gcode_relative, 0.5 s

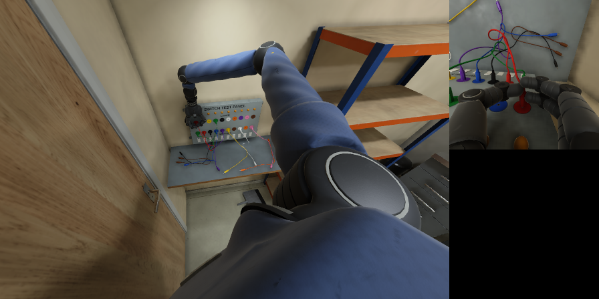R 861 -511 252, 3 -2 -100, 54 84 0, 0, tips 0 -13 159, 15 2 160, -15 12 160. Base. Head -44 46. Camera 115 -64 912, 49 -48 -73, -70 -72 0

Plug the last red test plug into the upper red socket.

G91 G1 X9.0 Y-5.5 Z0.8
